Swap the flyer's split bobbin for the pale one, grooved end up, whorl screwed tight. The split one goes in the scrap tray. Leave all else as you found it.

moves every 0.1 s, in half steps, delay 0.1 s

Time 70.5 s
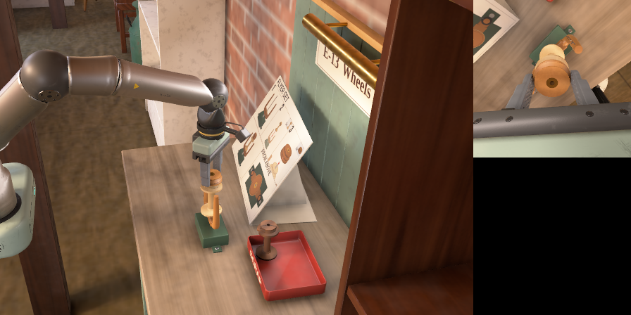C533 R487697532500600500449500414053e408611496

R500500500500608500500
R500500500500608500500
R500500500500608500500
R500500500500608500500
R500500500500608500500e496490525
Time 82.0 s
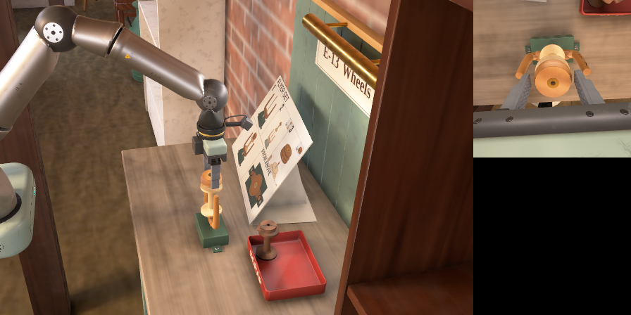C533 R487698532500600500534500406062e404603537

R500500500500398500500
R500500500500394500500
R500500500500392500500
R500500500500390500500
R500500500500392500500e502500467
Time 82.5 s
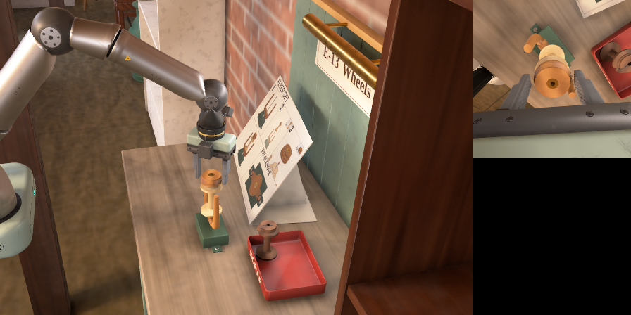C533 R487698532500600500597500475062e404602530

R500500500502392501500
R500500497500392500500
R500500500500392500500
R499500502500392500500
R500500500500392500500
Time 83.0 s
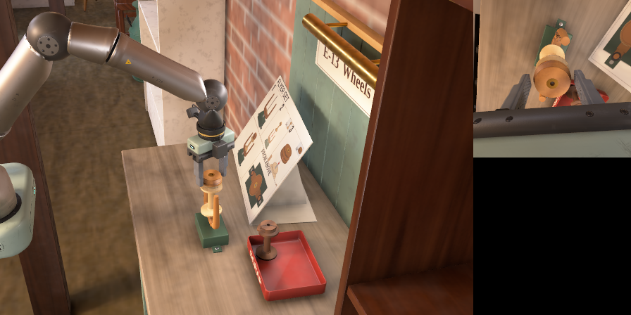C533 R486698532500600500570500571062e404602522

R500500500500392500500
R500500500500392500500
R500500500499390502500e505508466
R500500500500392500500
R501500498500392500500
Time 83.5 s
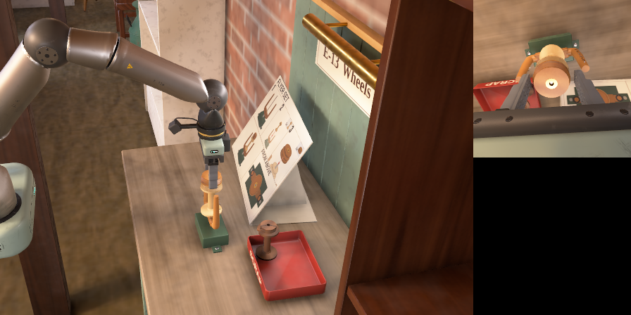C533 R486698532500600500473500596062e405604515

R500500500500392500500
R500500500500392500500
R500500500500392500500
R500500500500392500500
R500502500500392500500
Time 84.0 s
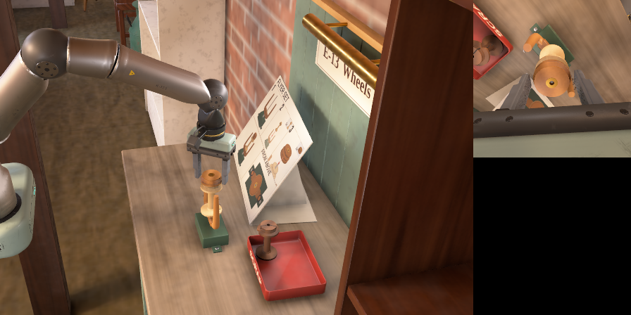C533 R486698532500600500403500525062e406606507

R500500500500392500500e507516465
R500500500500392500500
R501500498500392500500
R500500500500392500500
R500500500500392500500
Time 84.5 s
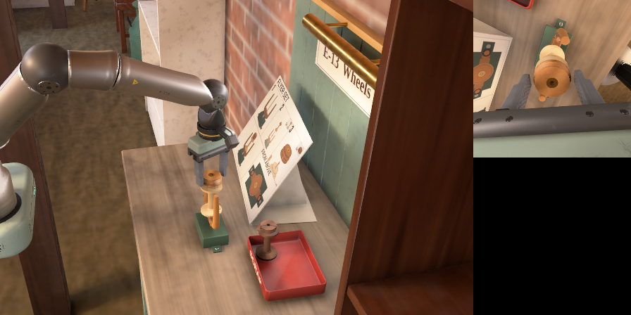C533 R487698532500600500430500429062e408610498

R500502500500392500500
R500500500500394500500e508526466
R500500500500402500500
R500500500500418500500
R499500502500452500500
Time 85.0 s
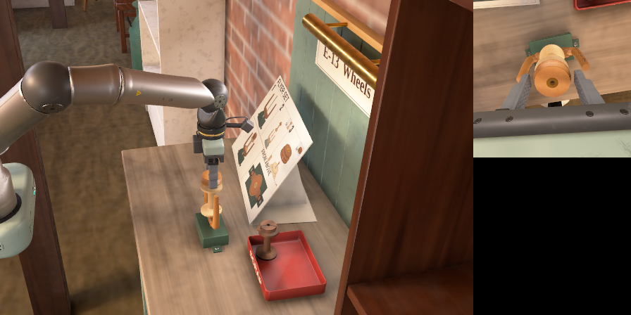C533 R487698532500600500523500403062e410616490

hold
hold
R500500500502500501478
hold
hold
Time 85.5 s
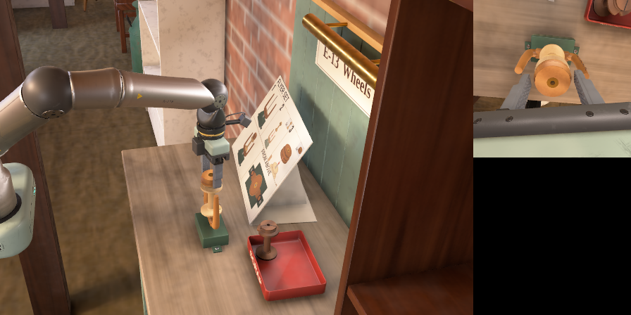C533 R486698532500600500544500410062e410618488

hold
R500500500500508500500
R500500500500536500500
R500502500500568500500
R500502500500592500500
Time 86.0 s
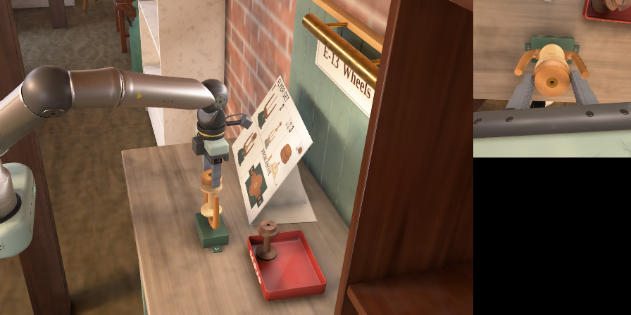C533 R487698532500600500532500405052e410617489

R500502500500602500500
R500502500500606500500e492480527
R500502500500608500500
R500502500500608500500
R500502500500608500500
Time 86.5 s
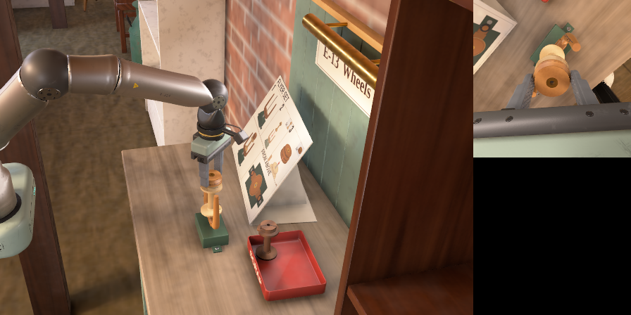C533 R487698532500600500441500419052e408611497

R500502500500608500500
R500502500500608500500
R500502500499608502500e496488525
R500502500499608502500
R500502500500608500500
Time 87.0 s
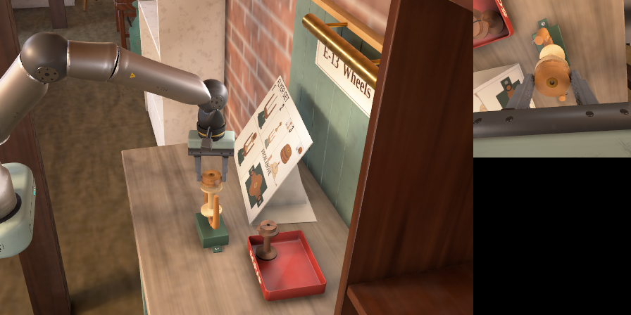C533 R487698532500600500401500511052e406607505

R500502500500608500500
R500502500500608500500
R500502500500608500500
R499502502500606500500
R499502502500606500500
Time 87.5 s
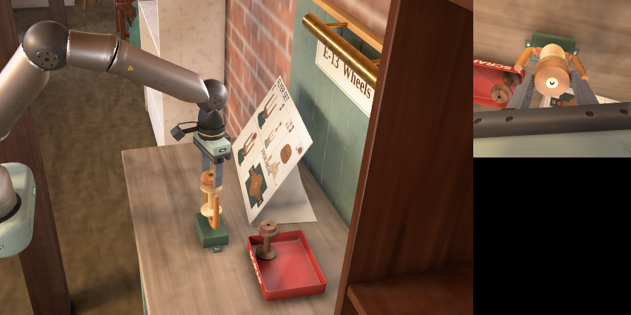C533 R487698532501600500459500591052e405604514

R499502502502608501500e499498522
R499502502502608501500
R499502502500608500500
R499502502500608500500
R499502502502608501500
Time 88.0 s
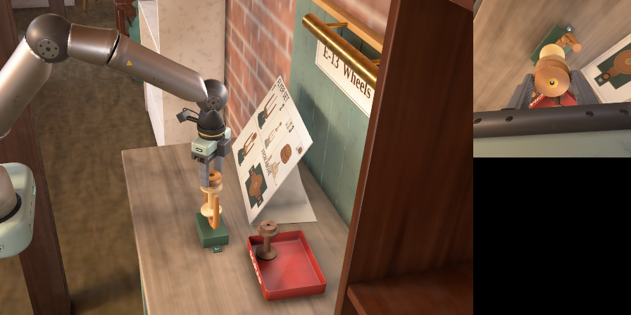C533 R487698532500600500558500582052e404603521

R499502502502608501500
R499502502500608500500
R499502502500606500500e498500519
R499502502500596500500
R499502502500584500500
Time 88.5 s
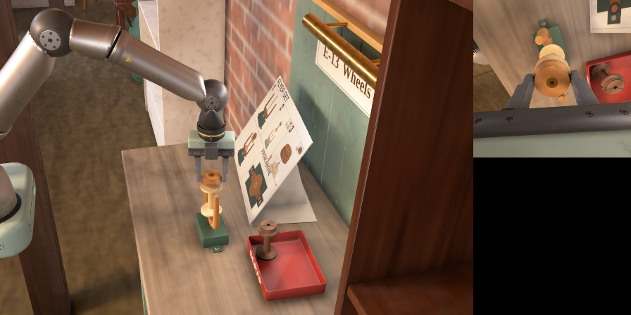C533 R487698532500600500600500492052e404602528

R499500502500568500500
R498500499500552500500
R498500499500538500500
R498500499500528500500
R498500499500518500500
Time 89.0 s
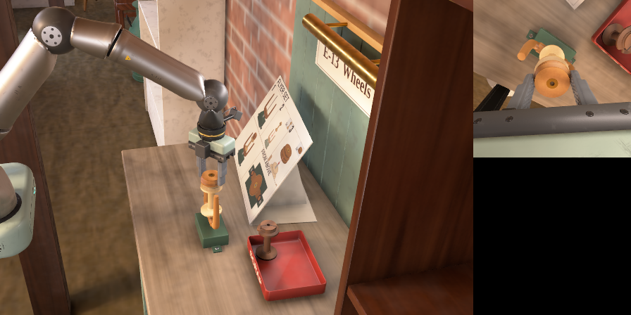C533 R487698532500600500579500438051e404603533

hold
hold
R499500502500504500518
hold
hold
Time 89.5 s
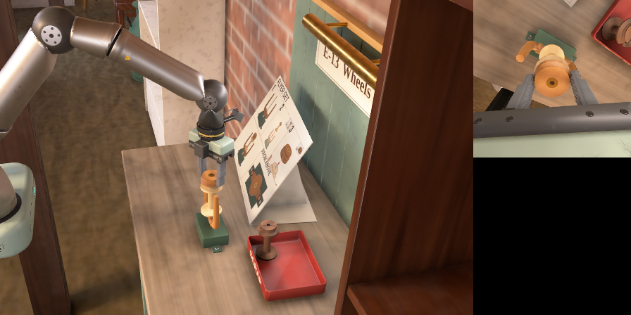C533 R487698532500600500575500433060e404603533

hold
R501498498
R500488500
R500474500
R500448500
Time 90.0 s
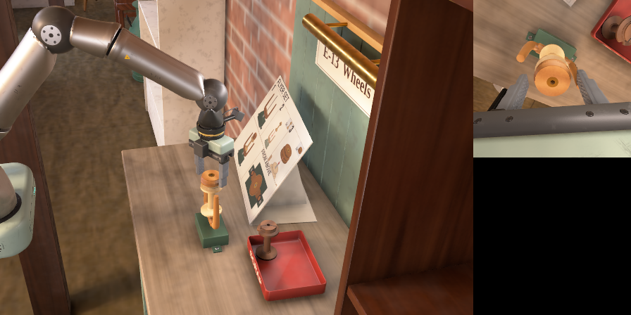C533 R486697532500600500574500432070e403602533

R500426500
R500418500
R500422500
R500442500
R500464500
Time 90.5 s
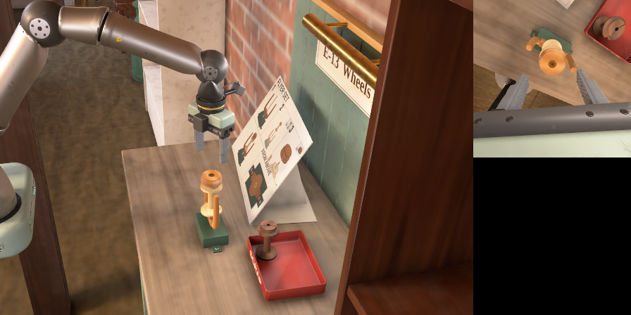C533 R487678532501600500574500432070e398598532

R500484500
hold
R500500500
hold
hold
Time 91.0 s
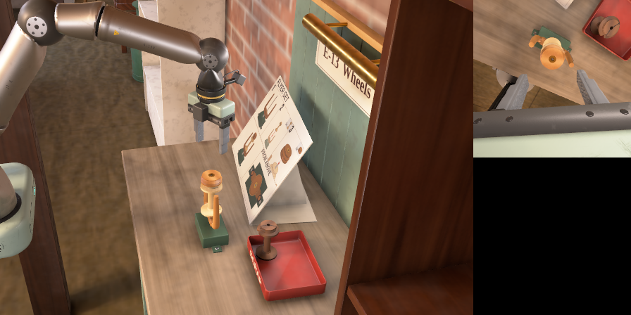C533 R486673532500600500574500432070e397598532

hold
hold
hold
hold
hold
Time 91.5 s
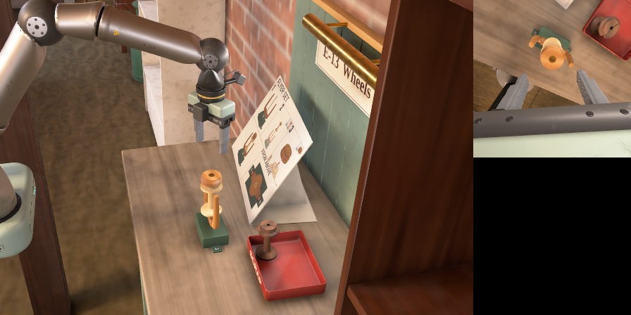C533 R486673532500600500574500432070e397598532

done
